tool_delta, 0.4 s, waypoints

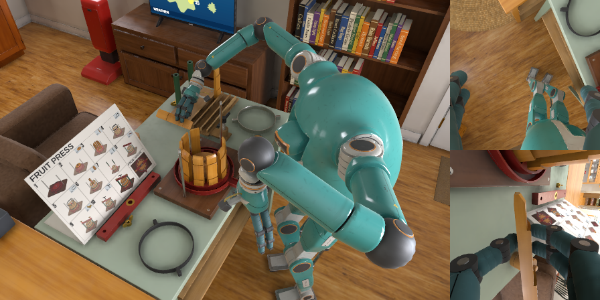R -177 1011 1171, -38 57 -73, -22 -82 -53, 9, tips 0 -14 145, 12 13 146, -12 13 146. L 60 761 506, -1 100 1, -47 -1 88, 126, tips 0 75 145, 12 -74 147, -12 -74 147. Base. Camera 1129, 0 71 70, 100 0 0

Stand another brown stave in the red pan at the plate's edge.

R505506500476503566491t500525486i500479490m500479490 L500501500 B500500500
